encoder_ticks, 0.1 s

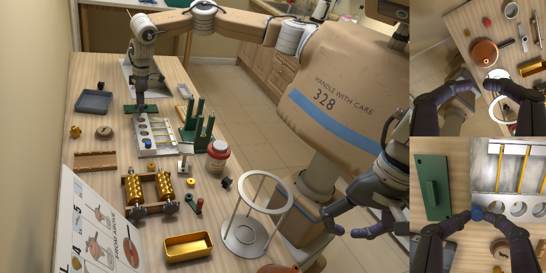R joints 89 60 -108 53 -75 11 14, 376 -589 69, -1 0 -100, 32 95 -1, 15, tips 0 -17 145, 0 15 145. L joints 133 22 -118 104 -70 35 -51, 380 200 281, 0 1 -100, 76 -64 0, 13, tips 0 15 130, 0 -15 130. Torso joints 584. Base. Camera 813 244 671, -56 -58 -59, -79 59 18
3064,2728,816,2652,1199,2170,2202,15,0,-17,145,0,15,145,3556,2293,703,3233,1251,2441,1465,13,0,15,130,0,-15,130,584,0,0,2048

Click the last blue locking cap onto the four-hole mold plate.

3043,2726,819,2648,1220,2172,2204,0,0,6,134,0,-19,126,3555,2293,702,3232,1251,2441,1464,13,0,15,130,0,-15,130,584,0,0,2048
